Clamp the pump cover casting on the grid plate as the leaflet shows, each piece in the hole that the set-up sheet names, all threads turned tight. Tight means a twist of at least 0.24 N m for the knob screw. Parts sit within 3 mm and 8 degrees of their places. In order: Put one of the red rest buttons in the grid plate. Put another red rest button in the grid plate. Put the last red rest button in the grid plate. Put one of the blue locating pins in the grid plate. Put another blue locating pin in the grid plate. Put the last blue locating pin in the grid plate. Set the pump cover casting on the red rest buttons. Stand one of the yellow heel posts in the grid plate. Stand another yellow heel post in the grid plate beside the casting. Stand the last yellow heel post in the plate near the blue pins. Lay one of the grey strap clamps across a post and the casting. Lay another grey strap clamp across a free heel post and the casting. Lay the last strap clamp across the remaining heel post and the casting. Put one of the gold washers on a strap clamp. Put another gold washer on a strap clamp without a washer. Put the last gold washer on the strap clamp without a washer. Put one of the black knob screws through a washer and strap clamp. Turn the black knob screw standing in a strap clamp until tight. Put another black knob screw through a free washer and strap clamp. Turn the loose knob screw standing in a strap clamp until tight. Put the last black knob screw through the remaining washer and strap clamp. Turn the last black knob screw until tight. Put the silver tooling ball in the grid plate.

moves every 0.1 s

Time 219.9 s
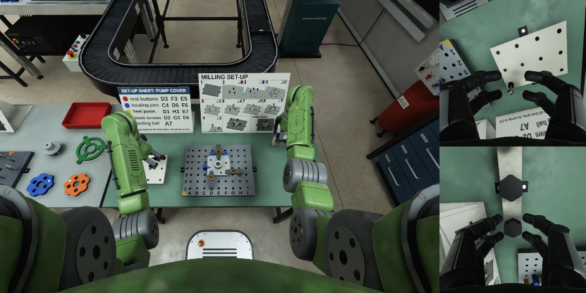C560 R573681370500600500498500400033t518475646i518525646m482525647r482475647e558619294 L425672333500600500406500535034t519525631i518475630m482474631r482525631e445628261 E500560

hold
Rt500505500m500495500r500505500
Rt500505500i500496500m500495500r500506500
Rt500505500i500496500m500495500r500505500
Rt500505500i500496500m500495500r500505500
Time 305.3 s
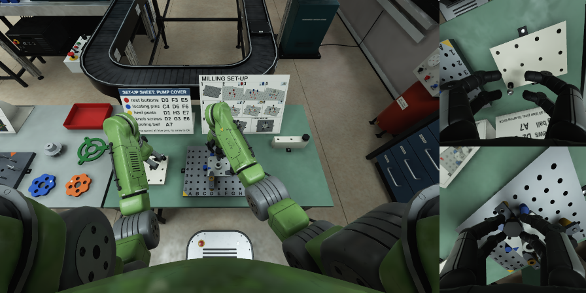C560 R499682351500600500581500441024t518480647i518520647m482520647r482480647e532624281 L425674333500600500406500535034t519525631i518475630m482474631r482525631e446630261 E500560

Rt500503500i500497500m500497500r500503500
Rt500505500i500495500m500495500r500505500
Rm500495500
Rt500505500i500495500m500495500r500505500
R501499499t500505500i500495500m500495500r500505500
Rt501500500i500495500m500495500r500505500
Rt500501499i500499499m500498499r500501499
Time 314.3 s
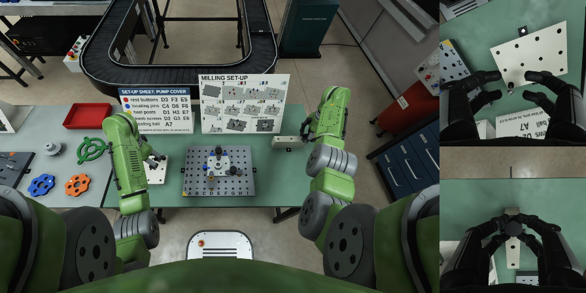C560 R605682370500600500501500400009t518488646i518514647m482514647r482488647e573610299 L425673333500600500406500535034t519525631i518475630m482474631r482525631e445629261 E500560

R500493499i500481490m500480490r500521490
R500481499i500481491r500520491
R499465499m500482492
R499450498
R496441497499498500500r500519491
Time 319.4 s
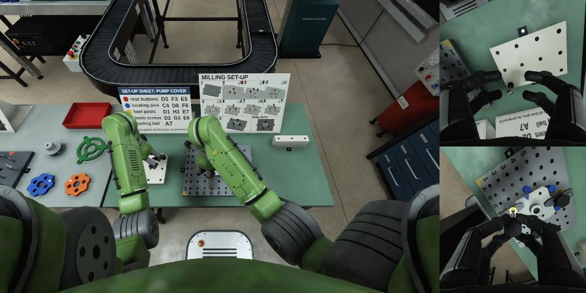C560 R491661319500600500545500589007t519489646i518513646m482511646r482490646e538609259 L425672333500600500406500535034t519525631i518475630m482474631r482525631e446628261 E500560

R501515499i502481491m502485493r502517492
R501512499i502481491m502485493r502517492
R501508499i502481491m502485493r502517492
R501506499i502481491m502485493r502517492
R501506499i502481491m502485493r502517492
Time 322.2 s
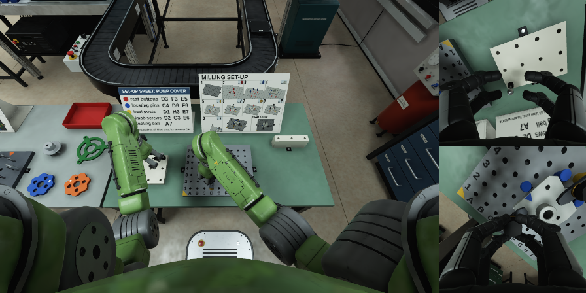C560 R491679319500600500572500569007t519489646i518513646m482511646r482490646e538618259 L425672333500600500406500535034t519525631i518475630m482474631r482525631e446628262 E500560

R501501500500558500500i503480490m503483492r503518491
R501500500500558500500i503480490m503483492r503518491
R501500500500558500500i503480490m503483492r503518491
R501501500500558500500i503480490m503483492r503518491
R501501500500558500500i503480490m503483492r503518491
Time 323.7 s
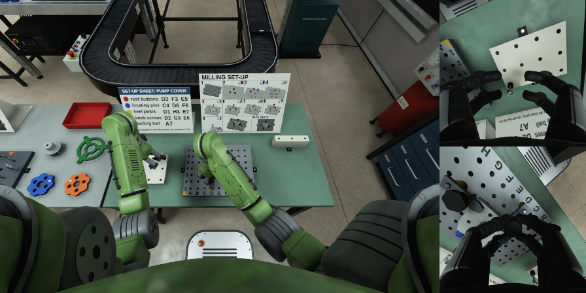C560 R491679319500600500424500435007t518489646i518512645m482511646r482490646e538631259 L425673333500600500406500535034t519525631i518475630m482474631r482525631e446628261 E500560

R502500498499558500500i503480490m503483492r503518491e499503501
R502500498499558500500i503480490m503483492r503518491
R502500498500558500500i503480490m503483492r503518491
R502500498500558500500i503480490m503483492r503518492
R501501498500558500500i503480490m503482492r503518492
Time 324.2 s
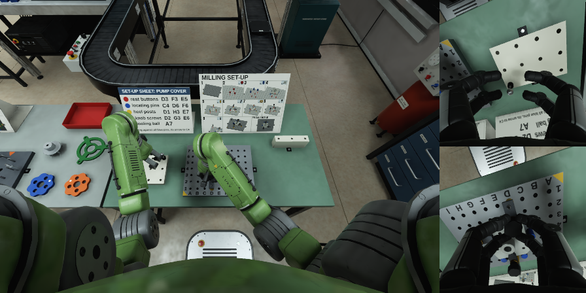C560 R491679319500600500406500534007t518490646i518513645m482511646r482491646e538634260 L425673333500600500406500535034t519525631i518475630m482474631r482525631e446628261 E500560

R501500498500558500500i503480490m503482492r503518492
R501500498500557500500i503480491m503483492r503518492
R501501498500558500500i503480490m503482491r503518491
R500501498500558500500i503480490m503482491r503517491
R500500498500554500500i503480490m503482491r503518491
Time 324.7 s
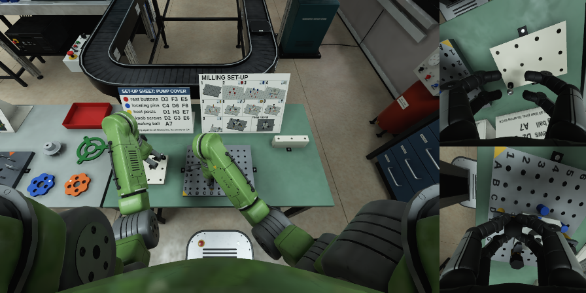C560 R491679319500600500486500599007t518490646i518513645m482511646r482491646e537637260 L425673333500600500406500535034t519525631i518475630m482474631r482525631e446628261 E500560

R501500498500534500500i503480491m503483492r503518492
Ri503480491m503482492r503517492
Ri503480491m503482492r503517492
Ri503480490m503482491r503517491
Rt499510496i503484493m503487494r503513494
R501500499500500500500t500503499i501494498m501495498r501505498
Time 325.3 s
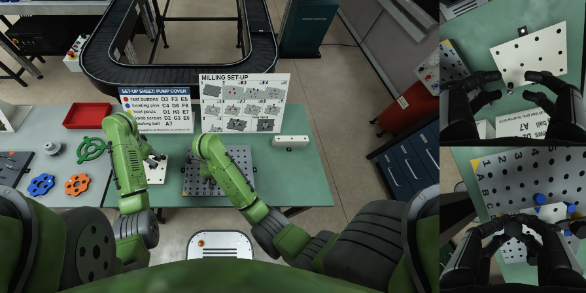C560 R491679319500600500516500599007t519490646i518513645m482512646r482490646e537638260 L425673333500600500406500535034t519525631i518475630m482474631r482525631e446628261 E500560

R501500500500501500500t500499500i500501500m500501500r500499500
Rt500499500i500501500m500501500r500499500
R501501499500499500500t499498500i500501500m500502500r500499500
R501501499500495500500t499498500i500502500m500502500r500498500
R501500500500488500500t499494500i500505500m500506500r500492500
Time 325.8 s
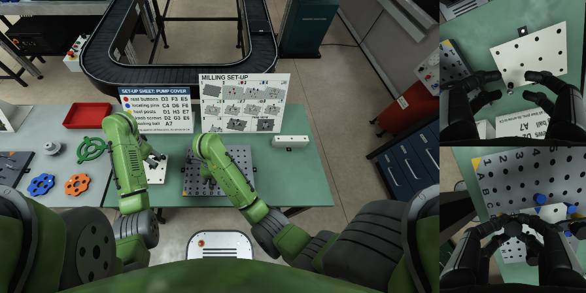C560 R491679319500600500512500599014t519486646i518516646m482514646r482488646e537638261 L425673333500600500406500535034t519525631i518475630m482474631r482525631e446629261 E500560

R501500500500470500500t500493500i500507500m500507500r500490500
R501500499500452500500t500492500r500490500
R500499499500443500500i500502501m500503501r500495501
R500499499500441500500t500499501i500499501r500499501
R501499499500441500500
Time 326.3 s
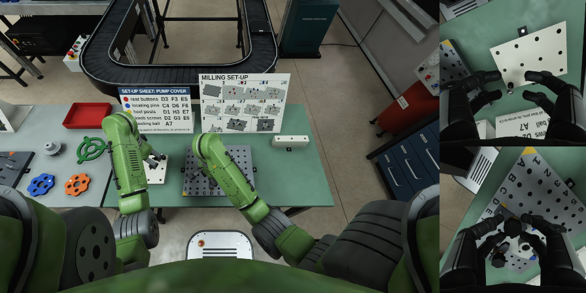C560 R491679319500600500428500570027t519478647i518521647m482521647r482479647e537636261 L425673333500600500406500535034t519525631i518475630m482474631r482525631e446629261 E500560

R501500499500441500500t500502500m500499500r500502500
R501500499500441500500
R501499499500441500500t500501500
R500499499500441500500
R500500499500442500500
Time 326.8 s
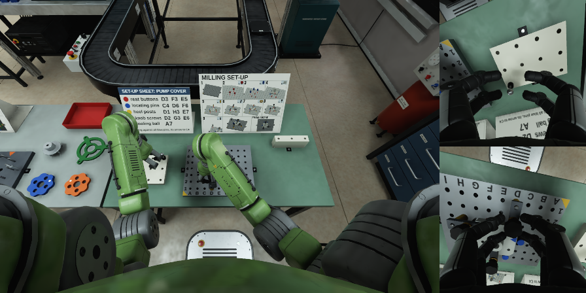C560 R491679319500600500402500479024t519480647i518520647m482520647r482480647e538633260 L425673333500600500406500535034t519525631i518475630m482474631r482525631e446629261 E500560

R501499499500441500500
R501499499500441500500
R501499499500441500500
R501500499500441500500
R500500499500441500500
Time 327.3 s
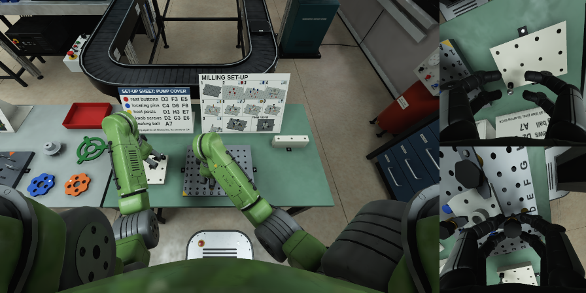C560 R491679319500600500484500401024t519480647i518520647m482520647r482480647e538630259 L425673333500600500406500535034t519525631i518475630m482474631r482525631e446629261 E500560

R501500499500441500500
R501499499500441500500
R501499499500441500500
R500499499500442500500
R500499499500441501500
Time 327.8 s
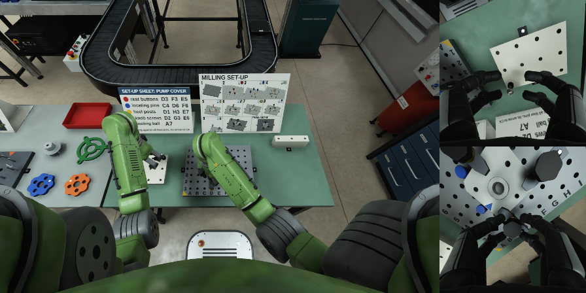C560 R491679319500600500580500440024t519480647i518520647m482520647r482480647e538626259 L425673333500600500406500535034t519525631i518475630m482474631r482525631e446629261 E500560

R501500499500441501500
R501500499500441500500
R501500499500442500500
R501499499500441500500
R501499499500441500500
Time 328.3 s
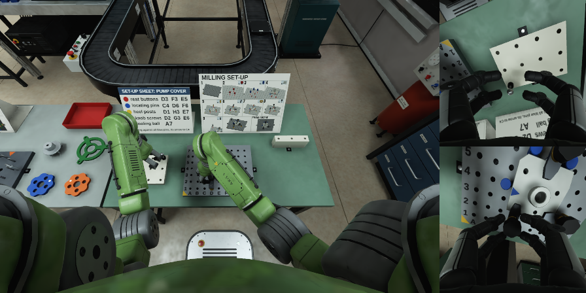C560 R491680319500600500595500532024t519480647i518520647m482520647r482480647e538622259 L425673333500600500406500535034t519525631i518475630m482474631r482525631e446629261 E500560

R501499499500441501500
R501499499500441501500
R501500499500445500500
R500500499500465500500
R500500499500487500500
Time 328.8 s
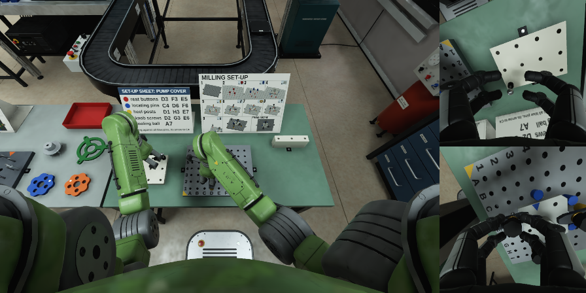C560 R491680319500600500527500596024t519480647i518520647m482520647r482480647e539619259 L425673333500600500406500535034t519525631i518475630m482474631r482525631e446629261 E500560

Re501489499
R501499499e500489500 Le500501500
hold
hold
Rt500503500i500497500m500497500r500503500
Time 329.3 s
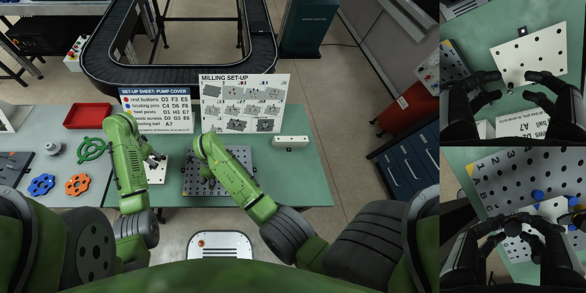C560 R491680319500600499527500596024t519480647i518520647m482520647r482480647e539617259 L425673333500600500406500535034t519525631i518475630m482474631r482525631e446629261 E500560

Rt500505500i500494500m500495500r500505500
Rt500505500m500495500r500505500
Rt500505500i500494500m500495500r500505500
Rt500506500i500494500m500495500r500505500
Rt500501500i500499500m500495500r500505500
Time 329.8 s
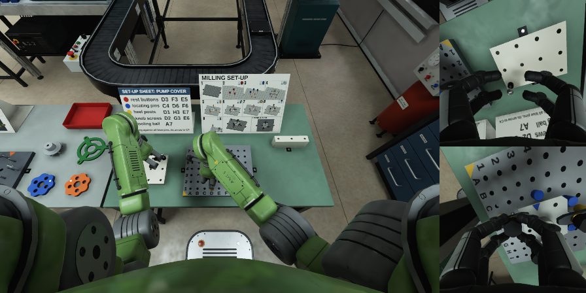C560 R491680319500600500527500596013t519486648i518515648m482514647r482487647e539617259 L425673333500600500406500535034t519525631i518475630m482474631r482525631e446629261 E500560

Ri500500499m500499500r500506500
Rt500506498i500492497m500494498r500505498
Rt500512495i500484493m500487494r500512494
Rt500514494i500481492m500484492r500514492
R501499499500504500500m500485493r500514493
R501499500501524500500r500513494
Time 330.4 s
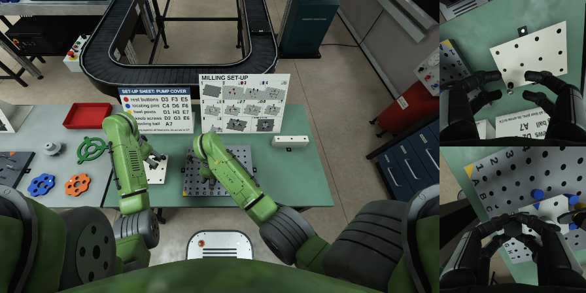C560 R491680319500600499533500594010t519488647i518514646m482510645r482490646e539617259 L425673333500600500406500535034t519525631i518475630m482474631r482525631e446629261 E500560

R501499500501546500500m500488495r500512495
R500499500500557500500i500482493m500488495
R500499500500560500500t499514494i500480491m500486494r500515493
R501499500500560500500t499515493i500478490m500484493r500517492
R501499500500560500500t499516492i500477489m500484492r500518491
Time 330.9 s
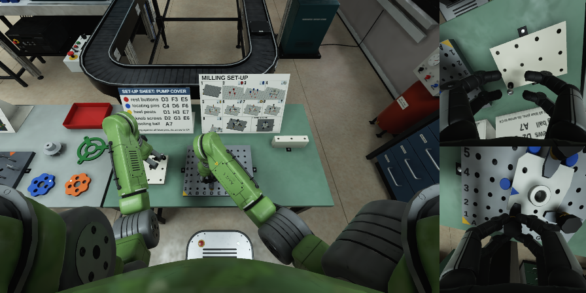C560 R491680319500600499598500519009t519488647i518513646m482509645r482490645e539621259 L425673333500600500406500535034t519525631i518475630m482474631r482525631e446629262 E500560

R501499500500560500500
R501499500500559499500t499516493i500478490
R502499500500559499500
R502499500501560500500
R502499500501560500500
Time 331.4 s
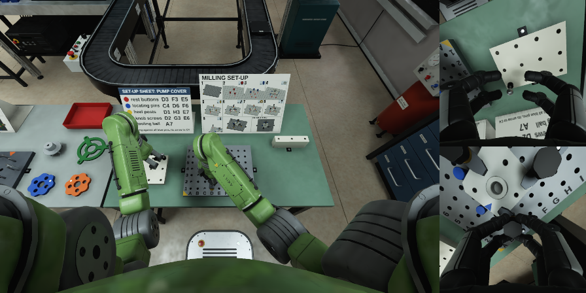C560 R491680319500600500570500428009t519488647i518513646m482509645r482491645e539625259 L425673333500600500406500535034t519525631i518475630m482474631r482525631e446629261 E500560

R502499500500560500500
R502499499500559500500
R503499499500559500500
R503499499500560500500
R503499499500560500500
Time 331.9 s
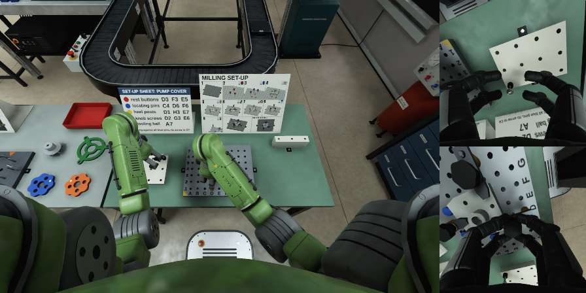C560 R491680319500600501458501409009t519488646i518513647m482509645r482491645e539630259 L425673333500600500406500535034t519525631i518475630m482474631r482525631e446629261 E500560

R503499498500559500500
R502499498500560500500i501477489r501516492
R502499498500560500500
R502499498500560501500
R502499498500560501500
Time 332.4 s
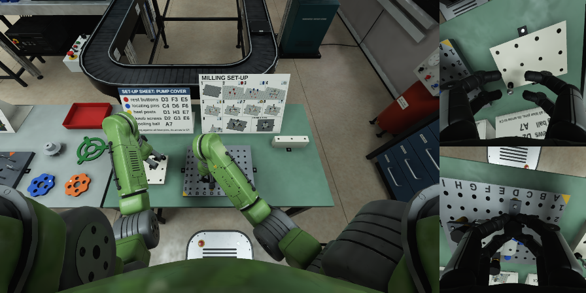C560 R491680319500600500401500485009t519488646i518513647m482509645r482491645e538633259 L425673333500600500406500535034t519525631i518475630m482474631r482525631e446629261 E500560

R501499498500560500500
R501499498500559500500
R501499498500560500500
R501499498500559500500
R501499498500559500500i501477489m501485493r501516492
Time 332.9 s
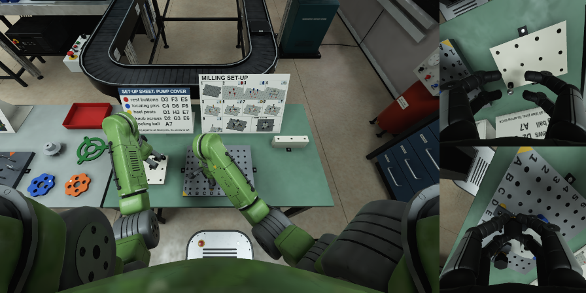C560 R491680319500600500451500587009t519488647i518513647m482509645r482491645e537636260 L425673333500600500406500535034t519525631i518475630m482474631r482525631e446629261 E500560

R500499498500560500500
R500499498500555500500
R500499499500535500500
hold
Rt499514494i501480491m501488495r501512494
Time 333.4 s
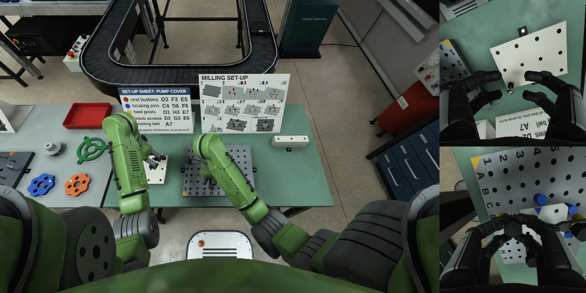C560 R491680319500600499513501599009t519488647i518513647m482509645r482491645e537638261 L425673333500600500406500535034t519525631i518475630m482474631r482525631e446629261 E500560

Rt498512495i501483493m501492497r501509496
Rt499509496i501487495m501494497r501507497
R500499499501501500500t500503499i500495499m500497499r500503499
Rt501500500i500501500m500500499r500500499
Rt500499500m500501500r500499500
Rt500499500i500501500m500501500r500499500
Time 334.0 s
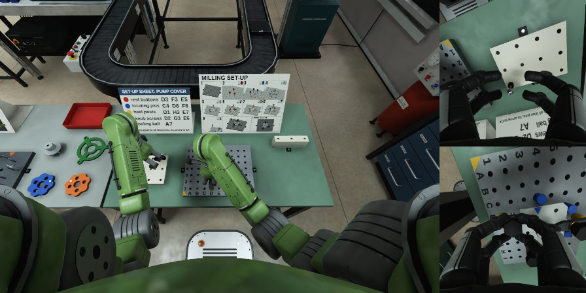C560 R491680319500600500514500599013t520486647i518515647m482511646r482489646e537638261 L425673333500600500406500535034t519525631i518475630m482474631r482525631e446629261 E500560

R500499499500496500500t499498500i500502500m500502500r500498500
R500499499500488500500t499494499i500505499m500507500r500493500
R500499499500470500500t499493499i500507499m500510500r500491500
R500499499500452500500m500511500r500490500
R501500499500443499500t500499500i500502500m500505501r500495501
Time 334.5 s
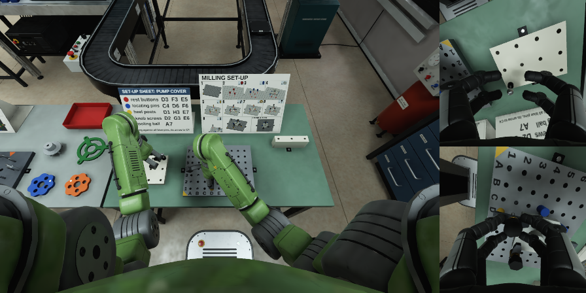C560 R491680319500600500473500596026t519479646i518521646m482519646r482481646e537638260 L425673333500600500406500535034t519525631i518475630m482474631r482525631e446629261 E500560

R501500499500441499500i500499500m500501501
R501500499500441500500r500501501
R501500499500441500500
R501500499500442500500
R501499499500442500500
